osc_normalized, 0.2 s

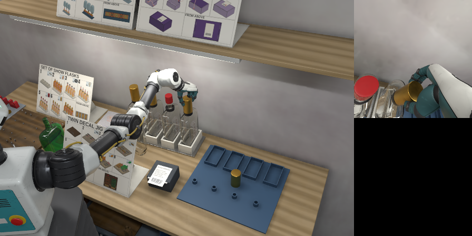R 635 -562 298, 0 0 -100, 65 -76 1, 37, tips 14 20 124, 24 72 125, 5 73 125, -10 43 56, -22 42 51. Base. Camera -698 -555 1328, 76 3 -65, -3 -100 -8

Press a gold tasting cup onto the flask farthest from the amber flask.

[-0.010, 0.003, -0.059, 0.000, 0.000, 0.000, 0.54, 0.000, 0.000, 0.000, 0.000, 0.000, 0.000, 0.000, 0.000, 0.000, 0.000, 0.000, 0.000, 0.000, 0.000, 0.000, 0.000, 0.000, 0.000]
